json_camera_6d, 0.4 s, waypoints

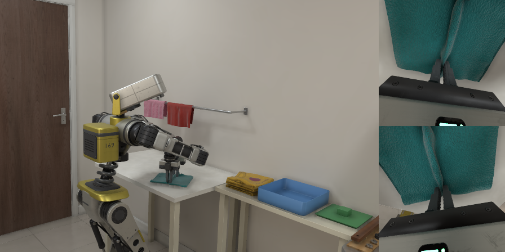R -118 318 1956, -4 99 16, 97 8 -23, 8. L -85 301 2079, -3 99 16, -97 -7 24, 8. Base. Camera 649, 4 -99 -16
{"right": {"position": [-0.118, 0.318, 1.956], "rotation": [0.245, -0.149, 0.958, 0.969, 0.083, -0.235], "gripper": 0.008}, "left": {"position": [-0.085, 0.301, 2.079], "rotation": [-0.245, 0.149, -0.958, -0.969, -0.072, 0.236], "gripper": 0.008}, "base": [0.000, 0.000, 0.000]}

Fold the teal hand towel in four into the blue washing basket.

{"right": {"position": [-0.116, 0.296, 1.950], "rotation": [0.246, -0.142, 0.959, 0.969, 0.071, -0.238], "gripper": 0.005}, "left": {"position": [-0.084, 0.277, 2.076], "rotation": [-0.253, 0.147, -0.956, -0.967, -0.074, 0.244], "gripper": 0.004}, "base": [0.000, 0.000, 0.000]}
